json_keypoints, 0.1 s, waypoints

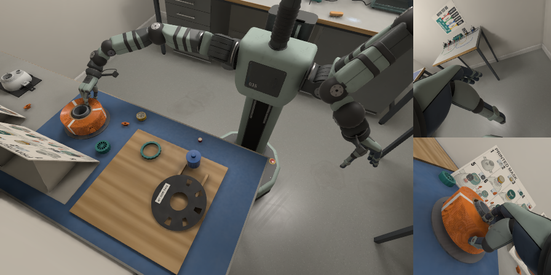R 444 -678 881, 38 7 -92, 91 14 38, 21, tips 11 16 104, 12 61 105, 5 37 53, -8 36 47. L 330 377 1041, 25 16 -96, 54 -84 0, 81, tips 13 10 103, 18 -89 104, 3 -89 105, -11 -90 102. Base. Camera 838 105 1631, -52 -25 -82, -47 88 2
{"right": {"points": [399.2, -686.0, 991.5, 425.6, -680.5, 872.8, 463.2, -674.8, 888.5], "thumb": [10.9, 15.6, 103.9], "index": [12.2, 61.0, 105.3], "middle": [5.4, 37.5, 53.0], "ring": [-8.3, 36.5, 47.1]}, "left": {"points": [300.8, 357.2, 1156.1, 357.6, 334.3, 1041.3, 303.4, 419.0, 1041.6], "thumb": [12.6, 10.3, 103.3], "index": [17.8, -89.0, 104.3], "middle": [3.3, -89.5, 105.3], "ring": [-10.6, -90.1, 102.1]}, "base": [0.0, 0.0, 0.000]}

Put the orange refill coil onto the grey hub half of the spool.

{"right": {"points": [398.8, -685.5, 992.7, 431.9, -679.1, 876.8, 455.9, -675.7, 886.8], "thumb": [13.9, 38.6, 97.9], "index": [15.3, 37.0, 97.4], "ring": [-8.3, 36.6, 47.2]}, "left": {"points": [300.1, 357.8, 1156.1, 357.1, 334.7, 1041.5, 302.8, 419.4, 1041.5]}, "base": [0.0, 0.6, 0.000]}
